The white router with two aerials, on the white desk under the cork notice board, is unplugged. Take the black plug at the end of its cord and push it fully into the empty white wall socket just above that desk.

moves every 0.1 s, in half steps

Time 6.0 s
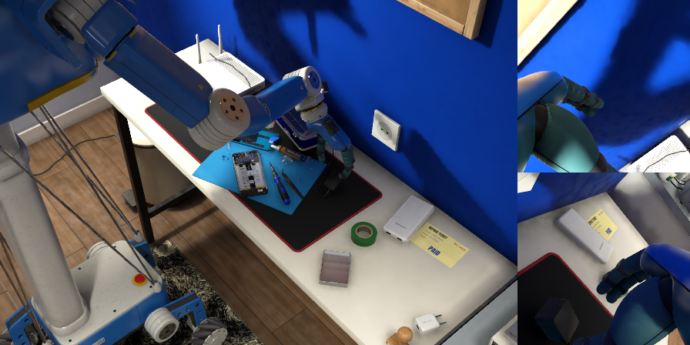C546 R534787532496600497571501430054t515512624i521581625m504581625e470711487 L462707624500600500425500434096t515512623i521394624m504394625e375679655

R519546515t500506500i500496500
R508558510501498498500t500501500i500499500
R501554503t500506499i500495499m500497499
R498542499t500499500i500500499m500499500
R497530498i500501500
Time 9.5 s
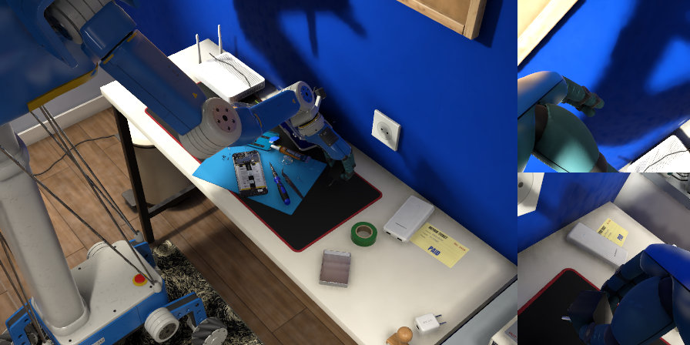C546 R538792534515598512570499428027t515526624i518568625m504568625e465715483 L462707624500600500425500434096t515512623i521394624m504394625e375679655

R520466506528506470500
R520470509526506469500
R524470511526504469500
R524474511526504469500
R529476515529504469500
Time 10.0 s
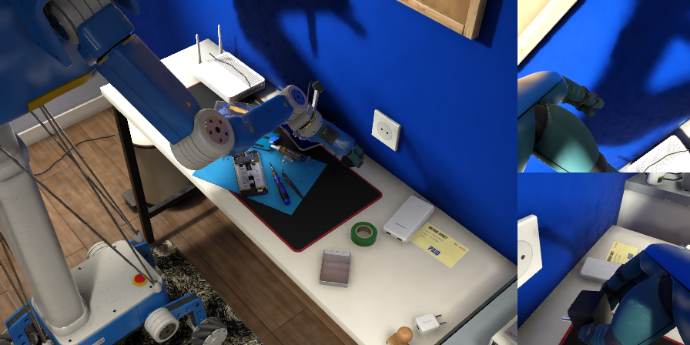C546 R545784537540585534566499425027t515526624i518568625m504568625e462716476 L462707624500600500425500434096t515512623i521394624m504394625e375679655

R529482515529504469500
R532486517526504469500
R531490519525504471500e479528531
R527494521521504476500e475532541
R520498516514504483500e478526539
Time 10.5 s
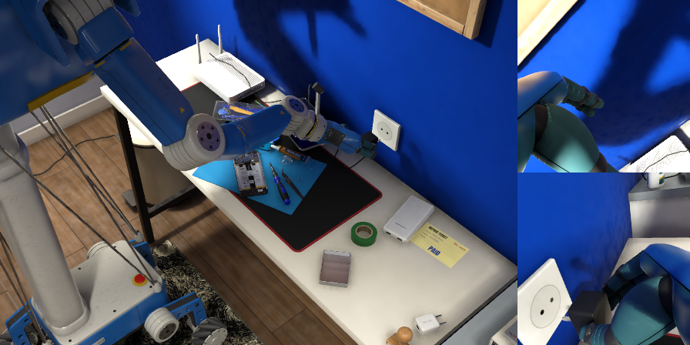C546 R554779542560563549563500423027t515526624i518568625m504568625e456721481 L462707624500600500425500434096t515512623i521394624m504394625e375679655

R510498510507502490500
hold
hold
Rt504543479i502469487
R497500501
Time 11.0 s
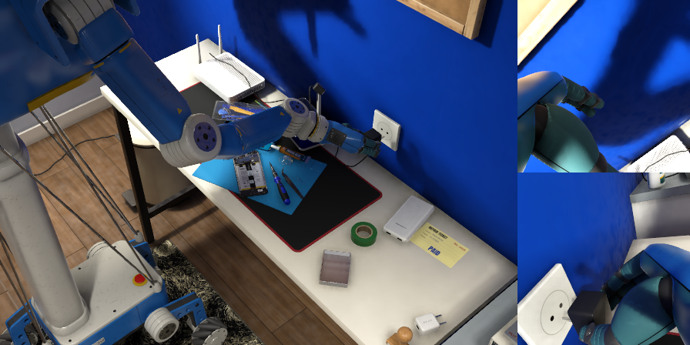C546 R556778544564557551562500422027t515526624i518568625m504568625e455723484 L462707624500600500425500434096t515512623i521394624m504394625e375679655

R498500503498498499500
R499498504498498496500e494506508
R501496506497496493500i500471488e492508512
R501498506496496495500
R504500505496496495500e495506514
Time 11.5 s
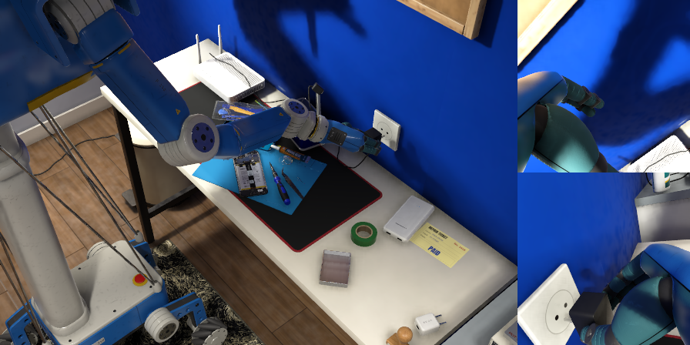C546 R557778545565556552564497423027t514525624i515568625m504568625e454724486 L462707624500600500425500434096t515512623i521394624m504394625e375679655

R507500507i505469487
R506500509e496506519
R507498507e499504519
R507500507i499471488m499484493e500502517
R506500509
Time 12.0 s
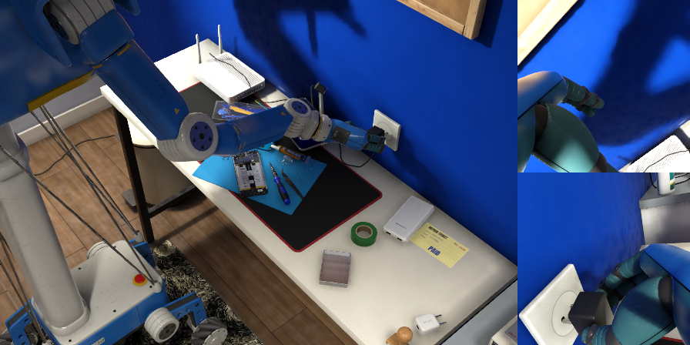C546 R559778546565556552565495424027t512526624i523567625m505569625e453725490 L462707624500600500425500434096t515512623i521394624m504394625e375679655

R508498513
R509498516t510543479i494474489
R511500520
R511500522t515543480i492476490m500481493
R514498526
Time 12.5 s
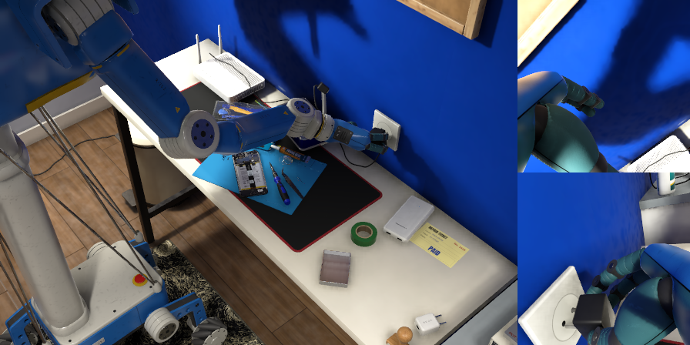C546 R561778546565556551564495423026t506527623i529564624m504570625e454725492 L461707624500600500425500434096t515512623i521394624m504394625e375679655

R515500527t514542480i492475489m500482494
R519502530
R521502534
R521500536
R501504506500500500500t518541482i490478491
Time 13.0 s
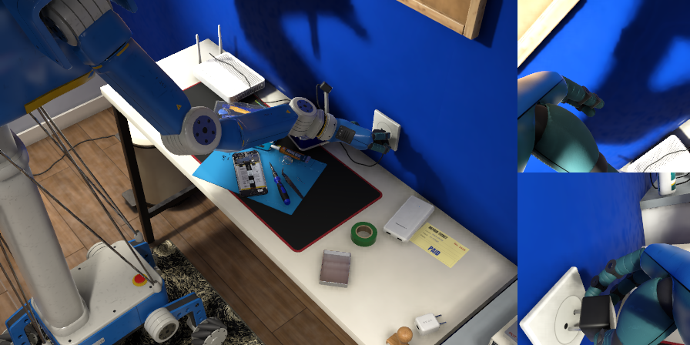C546 R562778546565556550564495423023t500528621i530561623m504572626e456724494 L461707623500600500425500434096t515512623i521394624m504394625e375679655

hold
hold
R503504507t518541482i493476489
hold
Ri498473488m502482493
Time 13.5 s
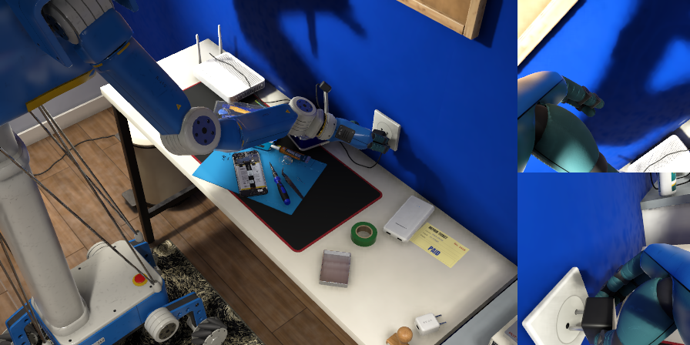C546 R562778546566556551564495423026t499527622i516565624m503569626e455725493 L461707624500600500425500434096t515512623i521394624m504394625e375679655

Rt519542482i503471487m502485494
hold
hold
Rt517542481i496477490
hold
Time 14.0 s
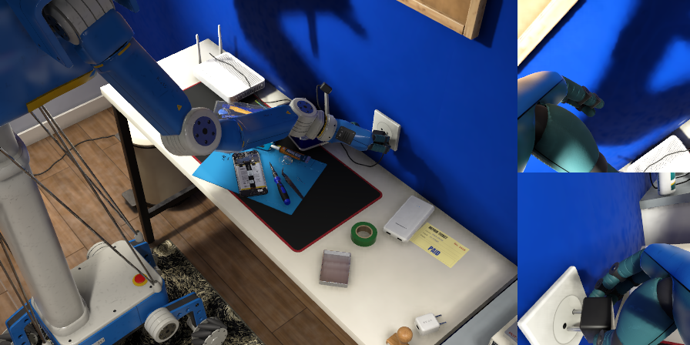C546 R562779546565556550564495423024t500527622i523563624m506569626e455725493 L461707624500600500425500434096t515512623i521394624m504394625e375679655

R498502506
R491502499i499474488m499485494
R484504491
R477504484
R477502484t516542482i498475489m499485494
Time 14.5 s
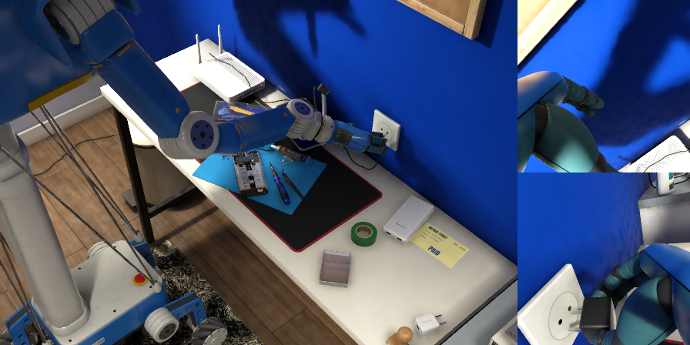C546 R560779545565557551564495423025t499527622i522564624m505570626e453726490 L462707625500600500425500434096t515512623i521394624m504394625e375679655

R485498490
hold
Rt516541482i497477490
hold
Ri495480491m499484494
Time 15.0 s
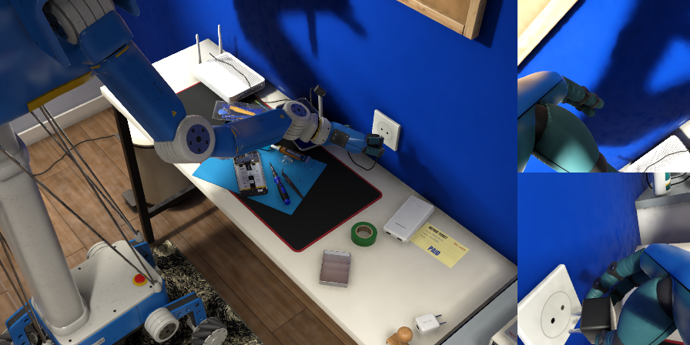C546 R558779544565556551564495423023t498527621i528560624m505570626e451726489 L462707624500600500425500434096t515512623i521394624m504394625e375679655

Ri493486494
hold
Ri495481492
R497498501502504504500i495479491
R501496503507514512500
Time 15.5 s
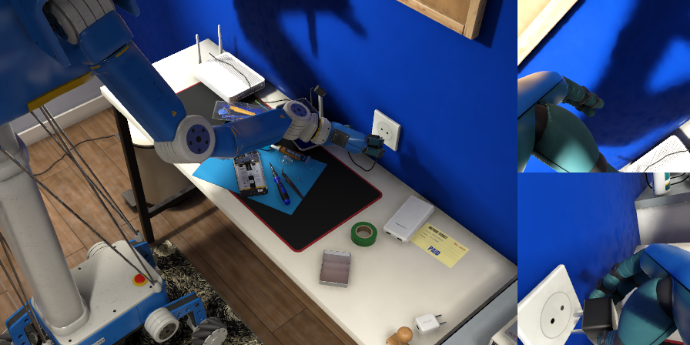C546 R558779543565557550563496423024t497528621i524563624m504571626e452726489 L462707624500600500425500434096t515512623i521394624m504394625e375679655

R500492507510520517500t519539484i496477490
R499492509514524519500
R500494507515524520500i498475488
R501494506514524522500i500473487m501484494
R501494506511522520500i497477490
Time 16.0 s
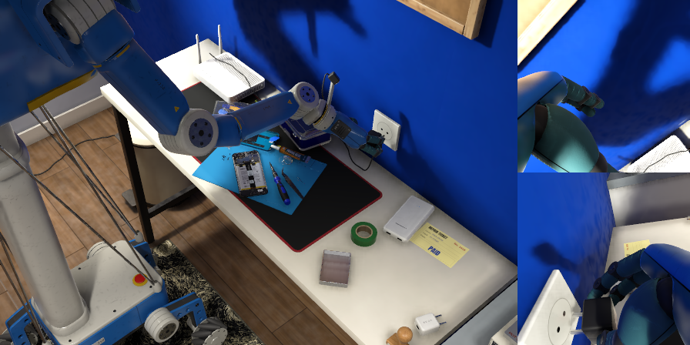C546 R559777545564562544546515412023t497528621i526561624m504571626e453726495 L462707624500600500425500434096t515512623i521394624m504394625e375679655

R501494506509518516500i494482493m499483494e519490525
R501496506508514510500i496480491
R501498503
Ri496477490m501484494
hold
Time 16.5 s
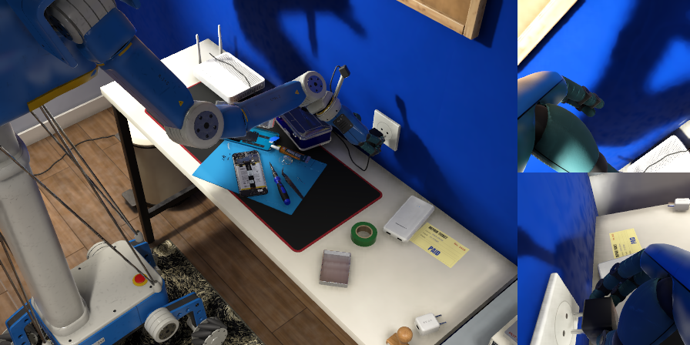C546 R560777546563566541535522409024t497528621i523563625m503571626e455725499 L462707624500600500425500434096t515512623i521394624m504394625e375679655

hold
hold
Ri497476489
R498498503497500498500
R498494506493502495500i499474488
R500494507t519540484i501471486m501486495
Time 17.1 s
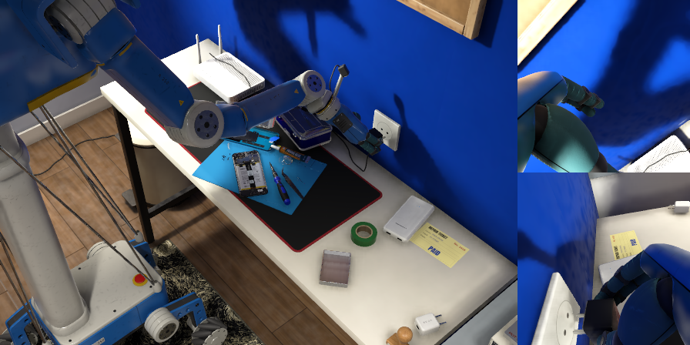C546 R560776546565565539536520409025t496528621i518565625m502570625e456725500 L462707624500600500425500434096t515512623i521394624m504394625e375679655

R503498507
R504500505i498475488m500485495
R505500506i496480491
R505500503i493486494m500484494
R505498506500500500500t520540484i492490496
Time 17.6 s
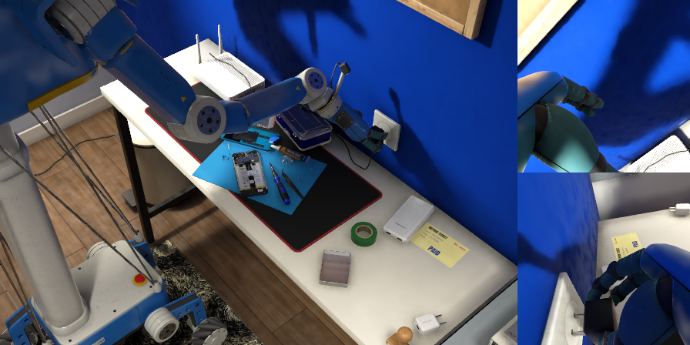C546 R561776547565565538535519408023t495528620i526561624m503571626e457724502 L462707624500600500425500434096t515512623i521394624m504394625e375679655

R507500507t521539484i495482492
R509500508t521538485i496478491
R510502510500500500500
R512504511
R510504510i494480492
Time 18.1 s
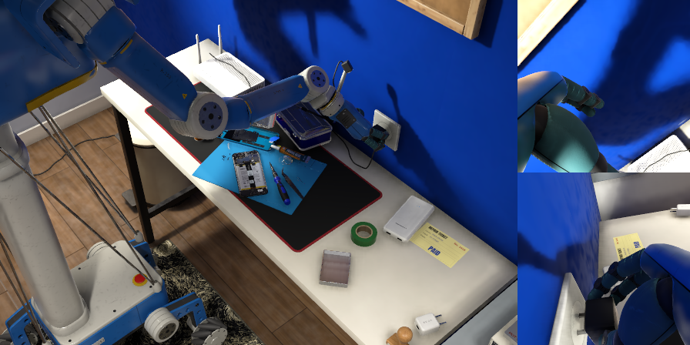C546 R562776548565566538535519408023t495529620i526562624m503571626e458723504 L461707624500600500425500434096t515512623i521394624m504394625e375679655

R500502500
Rt521538485i495479491
R498506499i496476489
hold
Ri498474488
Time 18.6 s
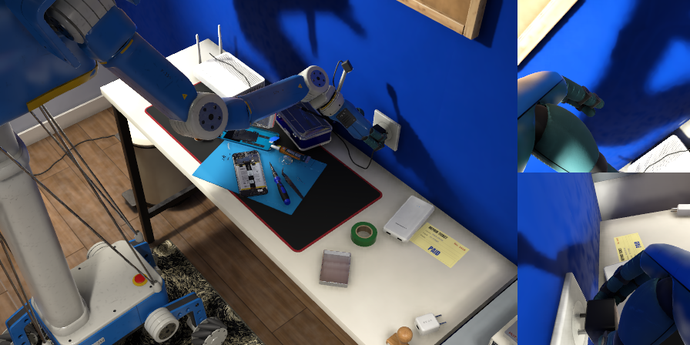C546 R562776548565566538535519408024t495528621i517564624m502570626e458723504 L462707625500600500425500434096t515512623i521394624m504394625e375679655

Rt522540484i502471486m501486495
Ri499474488
Ri494482492m500485494
Ri496480491
R503502502i497477490
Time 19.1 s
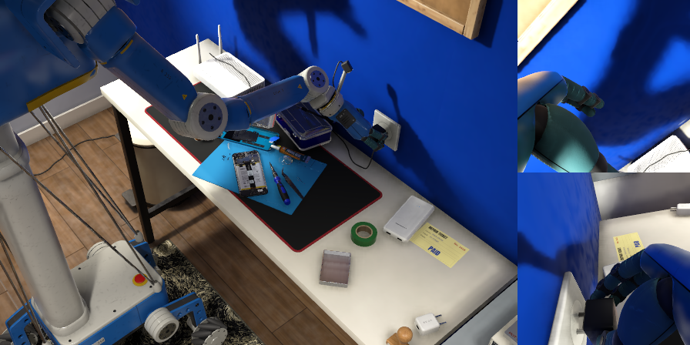C546 R562776548565566538535519408024t497528621i523563624m503570626e458723504 L461707624500600500425500434096t515512623i521394624m504394625e375679655

R508502506
R510500510i496478491
R514500512
R515502513
R515502513i494480491
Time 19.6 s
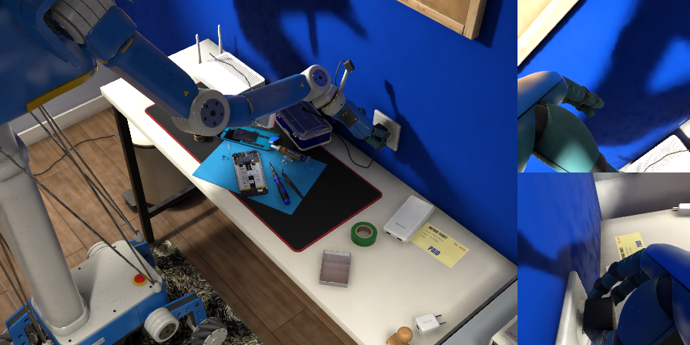C546 R563776549565566538535519408023t497528621i526562624m503570626e459722506 L461707624500600500425500434096t515512623i521394624m504394625e375679655

R515500513
R519500515t520539484i496478490
R519502518i498475489
R523502520t523540483m502482493
R526502522
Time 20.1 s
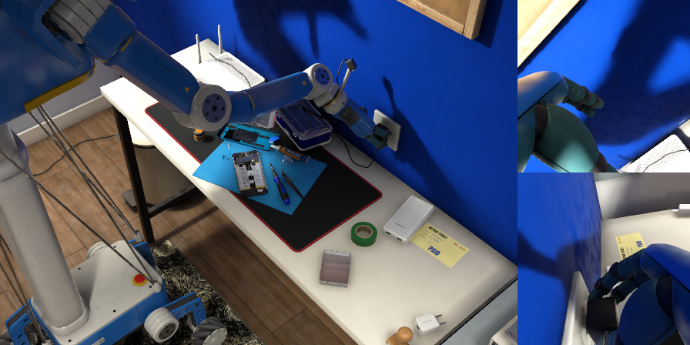C546 R564776550564567537534519408022t494530620i525562624m503571626e461720508 L461707624500600500425500434096t515512623i521394624m504394625e375679655

R527502524
R529502525
R531502529
R533502530
R508510503500500500500
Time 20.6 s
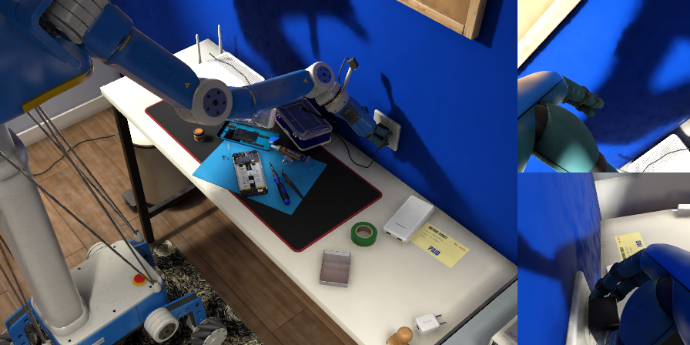C546 R565776550564568537533519408022t493531619i524563624m504572626e462719511 L460706624501600500425501434096t515512623i521394624m504394625e375679655

hold
hold
hold
hold
hold
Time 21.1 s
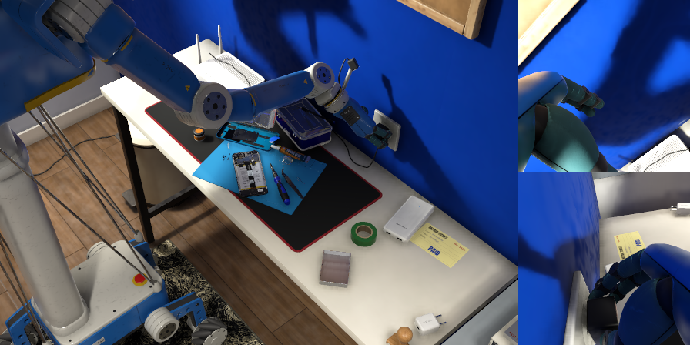C546 R564776550564568537533519408022t495530620i525563624m504572626e461720509 L461707624500600500425500434096t515512623i521394624m504394625e375679655

R513508509
R515506510
R518504512
R523504516
R526502518
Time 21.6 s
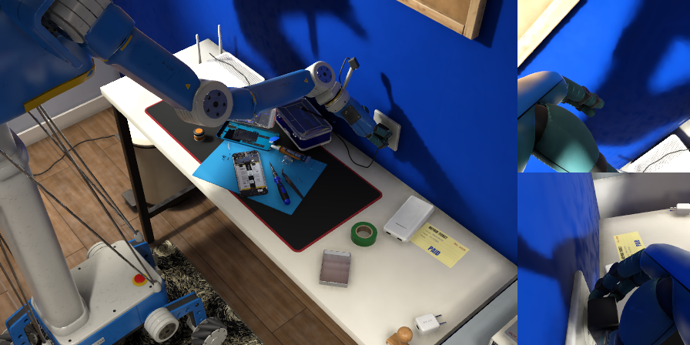C546 R565776550563568536532519407022t494530619i525562624m504572626e462720510 L460707624500600500425500434096t515512623i521394624m504394625e375679655

R528502519
R531502521
R535502524
R538500529
R542500531
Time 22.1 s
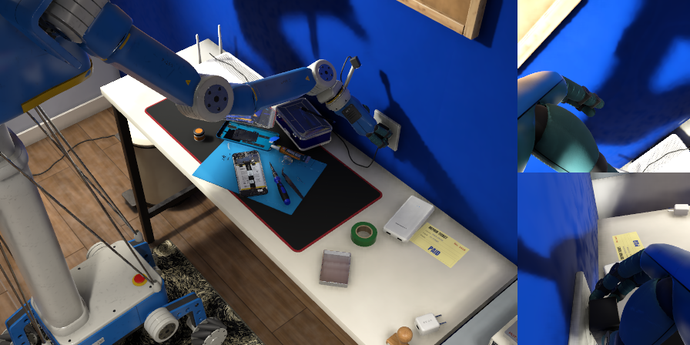C546 R565776550563569535531519407021t493531619i524562624m504572626e463718512 L459706624501600500425501434096t515512623i521394624m504394625e375679655

R511512502499500502500
hold
hold
hold
hold
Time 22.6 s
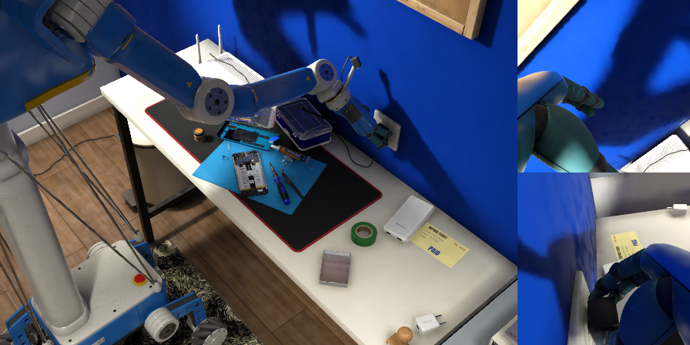C546 R565776550562570535530519407022t494530620i525562624m504571626e462719511 L460707625500600500425500434096t515512623i521394624m504394625e375679655

hold
R507512500t517526493i496484494m500488496
R502512497t504506499i499496499m500497499
Rt500499500i500501500m500501500
R502510497t500497500i501503500m500504500
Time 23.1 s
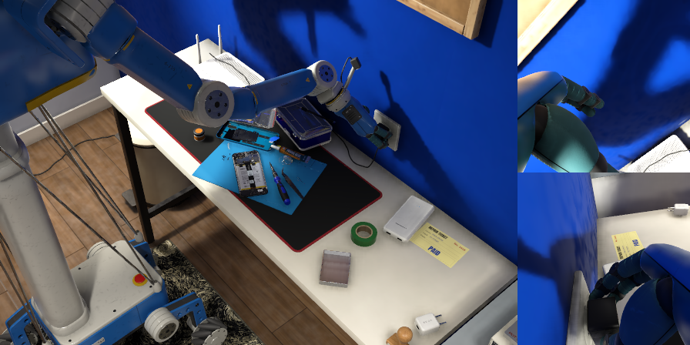C546 R565776550563570535531519407025t493528620i525563624m504572626e462720510 L461707625500600500425500434096t515512623i521394624m504394625e375679655

Rt503493501i501507500m500507500
R496504495t511486503i500515501m500511500
R485500487501500498500t515487504i497514501m500505500
R473500479t516493503i496508501m500499500
R463500472t511500501i497502500
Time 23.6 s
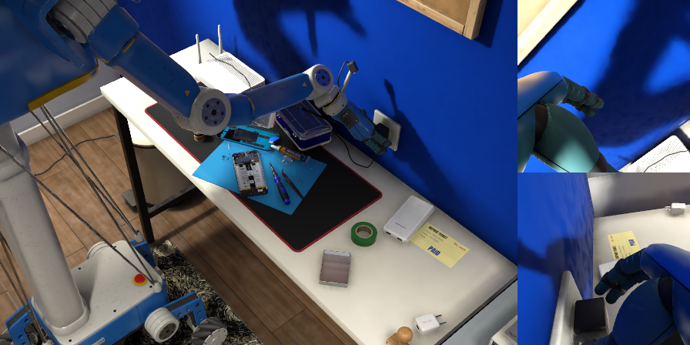C546 R562777547563569535531519407051t510513624i522579625m504580626e459722507 L462707625500600500425500434096t515512623i521394624m504394625e375679655

R462500471t506502501
R473500479
R488500492
Rt501501500
hold
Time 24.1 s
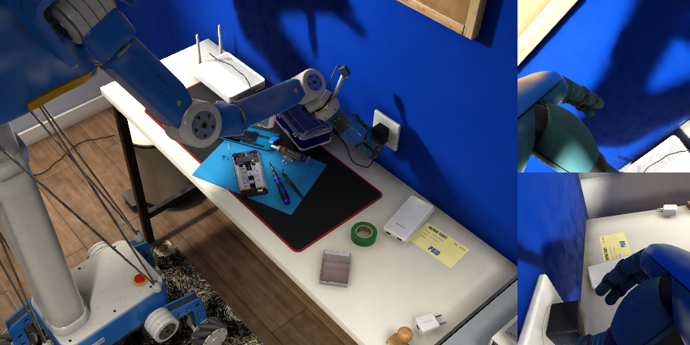C546 R558777544563569535531519407048t514515624i522578625m504578626e454725501 L462707624500600500425500434096t515512623i521394624m504394625e375679655

hold
hold
Rt501500500
Re491504516
Re477512533
Re470514545
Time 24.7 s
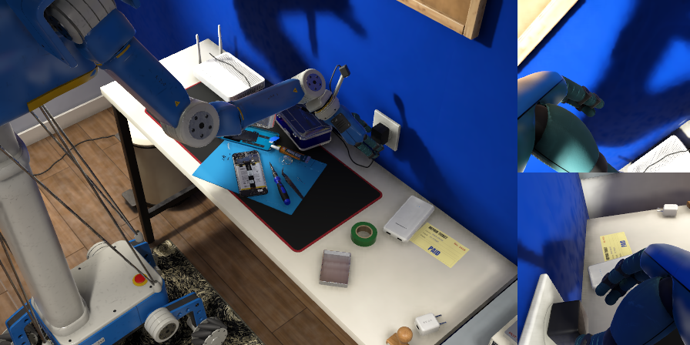C546 R558777544563569535531519407048t515515624i522578625m504578626e452726504 L462707624500600500425500434096t515512623i521394624m504394625e375679655

Re469512549
Re471508553
Re473506554
Re476502556
Re479498556
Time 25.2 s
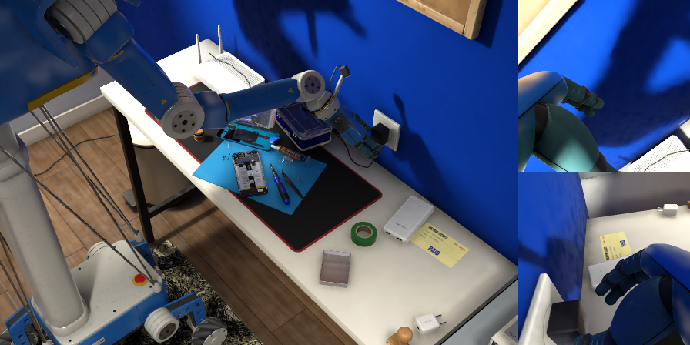C546 R558777544562570536531519407048t515515624i522578625m504578626e444729517 L462707625500600500425500434096t515512623i521394624m504394625e375679655

Re482492558
R498500499e485488558
Re488484557
R497502498502500497500i500495500m500494499e488490543
R495504497507498490500e482500519
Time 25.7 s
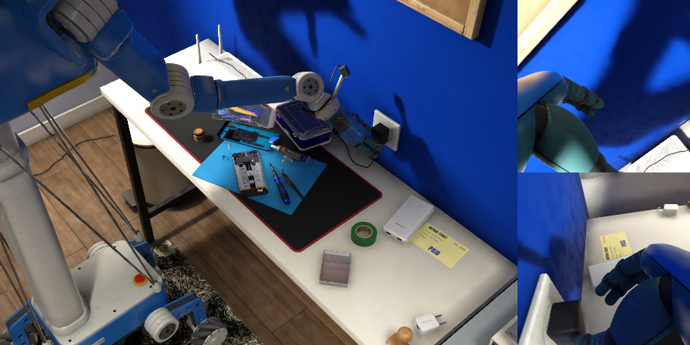C546 R558777544563569536532520407047t515515624i522577625m504577626e440727530 L462707625500600500425500434096t515512623i521394624m504394625e375679655

R493504495514496483500i500495500m500495500
R493506495519494476500i500495500m500496500
R492504494522494474500i500496500m500495500
R491506496522494474500i500496500m500495500
R492506497522494474500i500496500m500495500
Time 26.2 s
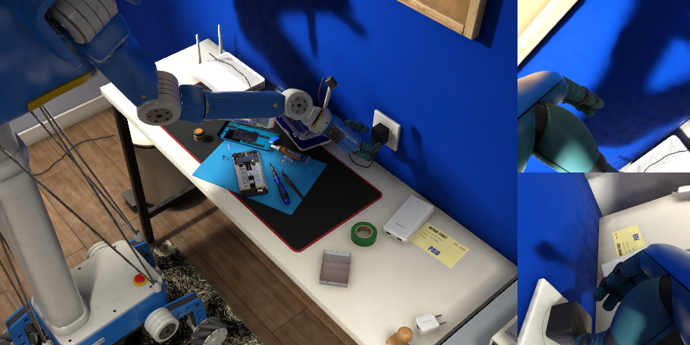C546 R557778543571552547539526412039t515515624i521570625m504569625e433730527 L462707624500600500425500434096t515512623i521394624m504394625e375679655

R494508498521494473500i500496500m500495500
R496506499522494471500i500496500m500495500
R497506498524494473500i500496500m500495500
R498506499521494476500i500496500m500495500
R498508503518494481500i500495500m500495500
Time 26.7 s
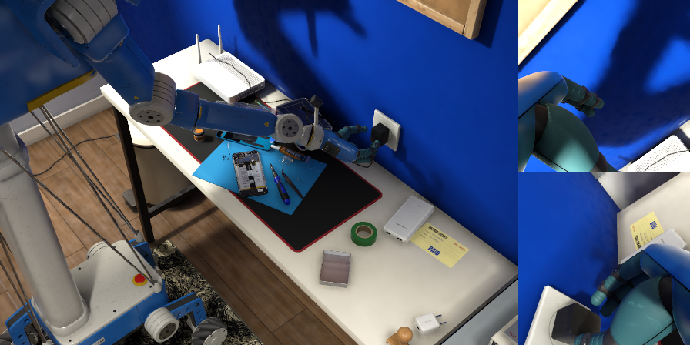C546 R557778543578522559551533421031t515515624i521563625m504560625e431730529 L462707624500600500425500434096t515512623i521394624m504394625e375679655

R494508508512494486500i500495500m500495500
R496504502506498492500i500495500m500495500
Ri500495500m500495500
R499500497i500495500m500495500
Ri500495500
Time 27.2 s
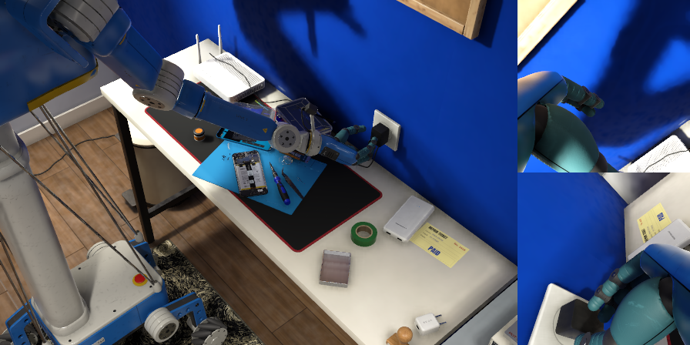C546 R556778544577514562555534424024t515515624i522556626m504553625e433726535 L462707625500600500425500434096t515512623i521394624m504394625e375679655

Ri500495500
Rt500515498i499494497m500497498
Rt500508500i500498500m500499500
Rt500508500
Rt500505501i500501501
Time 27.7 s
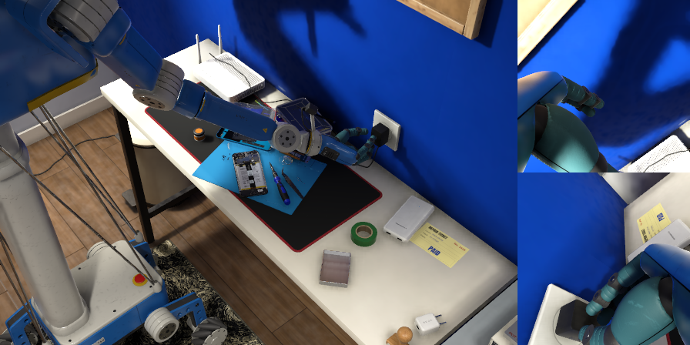C546 R556778544577514562555534424011t515524624i521551625m504550625e433726535 L462707625500600500425500434096t515512623i521394624m504394625e375679655

R498500499t500506500
Rt500507500
Rt500507500
Rt500506500
Rt500506500
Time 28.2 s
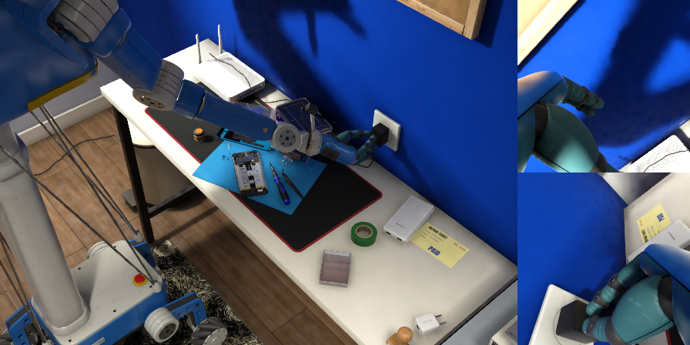C546 R556778544577514562555534424001t516535624i521550625m504550625e433726535 L462707625500600500425500434096t515512623i521394624m504394625e375679655

R503502502t499506500e505502493
R507502505t499505500e509500494
R509500504t500506500e513496499
R510500507t502516494i499489495m500495497e515492503
R509502508t504529485i498480490m500491494
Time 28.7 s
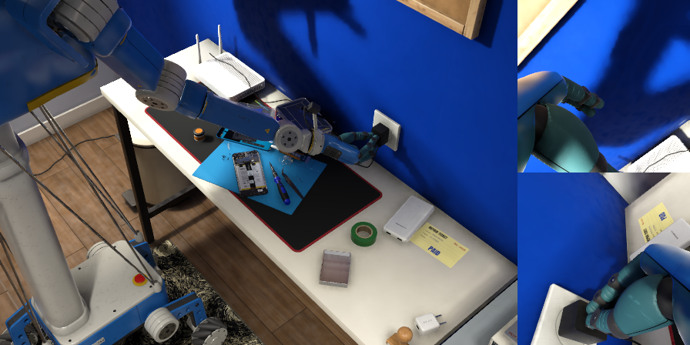C546 R558778545577514562555534424000t515541625i521551626m504550625e435726534 L462707625500600500425500434096t515512623i521394624m504394625e375679655

R510500510t506537477i497474485m501487492
R514500512t508540473i497471482m502487492
R516500516t508537475i497472483m502488493
R518500520
R520498524e519492504
